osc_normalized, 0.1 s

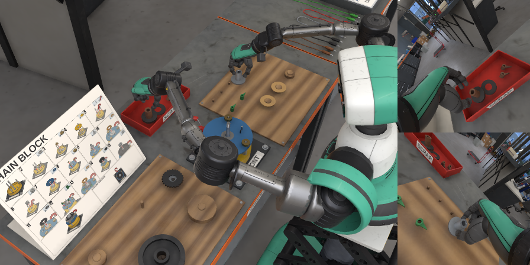R 572 -254 925, 1 1 -100, 97 26 1, 17, tips 15 23 125, 15 66 126, 7 44 74, -10 41 66, -21 39 60. L 726 90 980, 7 -1 -100, -99 15 -7, 30, tips 15 -22 124, 25 -68 125, 6 -67 125, -10 -42 57, -22 -41 52. Base. Camera 23 837 2048, 35 -53 -77, -83 -56 0

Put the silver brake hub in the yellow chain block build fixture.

[0.000, 0.000, 0.000, 0.000, 0.000, 0.000, 0.82, 0.000, 0.009, 0.000, 0.006, -0.019, 0.000, 0.000, 0.000, 0.000, 0.000, 0.000, 0.000, 0.000, 0.000, 0.000, -0.121, 0.051, 0.061, 0.004, 0.016, -0.048, -0.26, 0.000, 0.036, 0.005, 0.000, -0.031, -0.002, 0.000, -0.033, -0.002, 0.000, -0.004, -0.007, -0.008, -0.006, -0.009, 0.000, 0.000, 0.000]
